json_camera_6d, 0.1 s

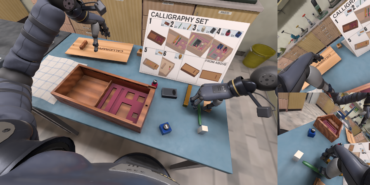R 264 62 510, -1 57 82, -97 -19 12, 21, tips 15 29 124, 24 65 125, 6 65 125, -10 40 66, -21 39 60. L -165 -230 536, 0 57 82, -28 79 -54, 96, tips 15 12 123, 21 -106 124, 4 -106 125, -13 -107 122, -28 -104 102. Base. Head 16 56. Camera 511, 0 -57 -82
{"right": {"position": [0.264, 0.062, 0.510], "rotation": [-0.225, 0.803, -0.552, -0.974, -0.188, 0.123], "gripper": 0.021, "thumb": [0.015, 0.029, 0.124], "index": [0.024, 0.065, 0.125], "middle": [0.006, 0.065, 0.125], "ring": [-0.010, 0.040, 0.066], "little": [-0.021, 0.039, 0.060]}, "left": {"position": [-0.165, -0.230, 0.536], "rotation": [0.959, 0.232, -0.160, -0.282, 0.791, -0.543], "gripper": 0.096, "thumb": [0.015, 0.012, 0.123], "index": [0.021, -0.106, 0.124], "middle": [0.004, -0.106, 0.125], "ring": [-0.013, -0.107, 0.122], "little": [-0.028, -0.104, 0.102]}, "base": [0.000, 0.000, 0.000], "head": [0.287, 0.969]}

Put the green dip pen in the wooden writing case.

{"right": {"position": [0.278, 0.069, 0.525], "rotation": [-0.214, 0.805, -0.554, -0.977, -0.180, 0.117], "gripper": 0.021, "thumb": [0.015, 0.029, 0.124], "index": [0.024, 0.065, 0.125], "middle": [0.006, 0.065, 0.125], "ring": [-0.010, 0.040, 0.066], "little": [-0.021, 0.039, 0.060]}, "left": {"position": [-0.165, -0.230, 0.535], "rotation": [0.959, 0.232, -0.160, -0.282, 0.791, -0.543], "gripper": 0.096, "thumb": [0.015, 0.012, 0.123], "index": [0.021, -0.106, 0.124], "middle": [0.004, -0.106, 0.125], "ring": [-0.013, -0.107, 0.122], "little": [-0.028, -0.104, 0.102]}, "base": [0.000, 0.000, 0.000], "head": [0.287, 0.969]}
